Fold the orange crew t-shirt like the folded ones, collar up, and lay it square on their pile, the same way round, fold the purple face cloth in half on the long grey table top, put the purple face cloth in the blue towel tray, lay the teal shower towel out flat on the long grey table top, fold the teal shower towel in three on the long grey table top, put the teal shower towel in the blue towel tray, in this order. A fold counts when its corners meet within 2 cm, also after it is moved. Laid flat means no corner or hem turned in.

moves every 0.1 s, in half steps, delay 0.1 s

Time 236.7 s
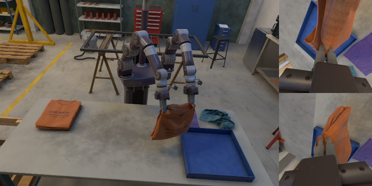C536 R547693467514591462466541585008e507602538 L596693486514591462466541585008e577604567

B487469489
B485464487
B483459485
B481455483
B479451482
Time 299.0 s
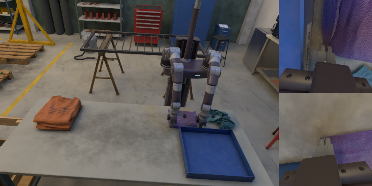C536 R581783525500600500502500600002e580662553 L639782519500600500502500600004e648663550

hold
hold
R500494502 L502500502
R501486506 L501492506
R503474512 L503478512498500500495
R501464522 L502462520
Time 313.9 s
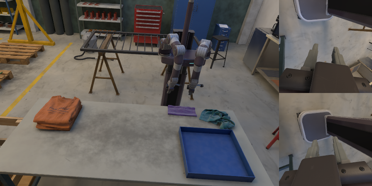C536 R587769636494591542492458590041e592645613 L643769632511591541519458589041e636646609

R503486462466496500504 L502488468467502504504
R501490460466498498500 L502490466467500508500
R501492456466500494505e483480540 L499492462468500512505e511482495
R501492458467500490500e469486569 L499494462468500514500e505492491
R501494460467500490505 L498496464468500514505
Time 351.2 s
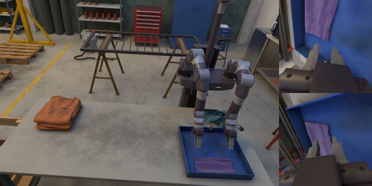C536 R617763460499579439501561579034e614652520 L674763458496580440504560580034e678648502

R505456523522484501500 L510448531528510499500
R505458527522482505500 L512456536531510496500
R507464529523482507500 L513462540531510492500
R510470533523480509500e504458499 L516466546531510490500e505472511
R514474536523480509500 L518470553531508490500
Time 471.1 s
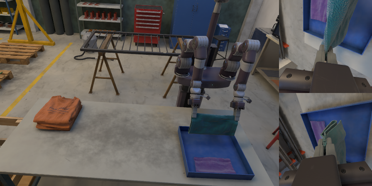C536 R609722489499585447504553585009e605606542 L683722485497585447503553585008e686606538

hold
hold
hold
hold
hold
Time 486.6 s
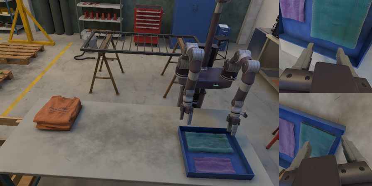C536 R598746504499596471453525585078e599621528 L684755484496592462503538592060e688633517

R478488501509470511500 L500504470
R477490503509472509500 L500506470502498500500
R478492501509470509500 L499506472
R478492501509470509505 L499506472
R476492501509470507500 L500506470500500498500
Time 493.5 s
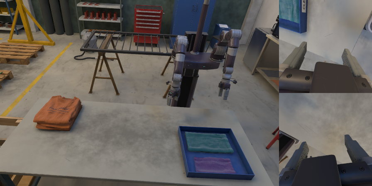C536 R581739553500600500428500430094e590631599 L688730565497594465502535594092e693613612

B486500500
hold
hold
hold
hold
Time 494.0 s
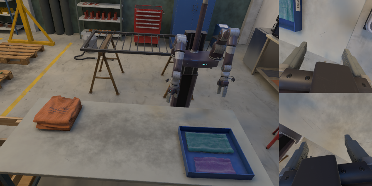C536 R581739559500600500428500430094e591631607 L689730571497594465502535594092e693613619

hold
hold
hold
hold
L500500498
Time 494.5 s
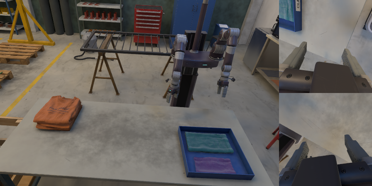C536 R581739560500600500428500430094e591630607 L689730571497594465502535594092e693612619

hold
hold
hold
hold
hold
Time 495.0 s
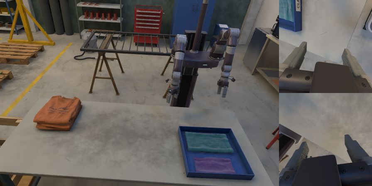C536 R581739559500600500428500430094e591631607 L688730571497594466502535594092e693613619

hold
hold
hold
hold
hold
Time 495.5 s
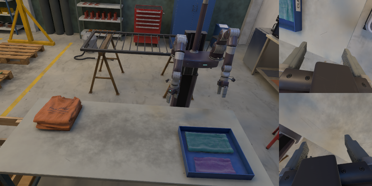C536 R581739559500600500428500430094e591631607 L688730571497594466502534594092e693613619

done
